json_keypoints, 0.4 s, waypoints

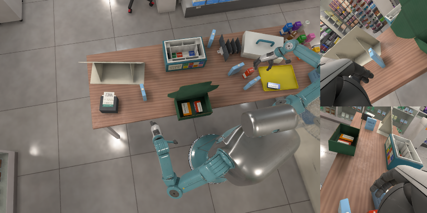R 332 -460 1022, -30 10 -95, 77 61 -18, 57, tips 15 11 124, 21 83 126, 4 82 126. L 418 360 981, 8 -3 -100, -96 26 -8, 96, tips 15 12 123, 21 -106 124, 4 -106 125. Base. Camera 221 487 2278, 23 -18 -96, -60 -80 0
{"right": {"points": [367.8, -472.0, 1136.2, 302.0, -483.4, 1029.3, 361.8, -436.4, 1015.4], "thumb": [15.2, 10.5, 124.4], "index": [21.2, 83.2, 125.6], "middle": [3.6, 82.5, 125.7]}, "left": {"points": [409.1, 363.9, 1100.7, 362.4, 375.5, 976.4, 474.0, 345.4, 985.7], "thumb": [15.0, 12.2, 123.0], "index": [21.4, -105.8, 124.2], "middle": [3.7, -106.2, 125.3]}, "base": [0.0, 0.0, 0.000]}

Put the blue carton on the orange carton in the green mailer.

{"right": {"points": [369.8, -535.7, 1111.5, 301.2, -532.6, 1005.7, 375.0, -516.6, 987.0], "thumb": [15.2, 10.3, 124.4], "index": [21.2, 83.4, 125.6], "middle": [3.7, 82.7, 125.8]}, "left": {"points": [409.2, 364.1, 1100.4, 362.5, 375.8, 976.1, 474.1, 345.7, 985.4], "thumb": [15.0, 12.2, 123.1], "index": [21.1, -105.3, 124.4], "middle": [3.7, -106.4, 125.3]}, "base": [0.0, 0.2, 0.000]}
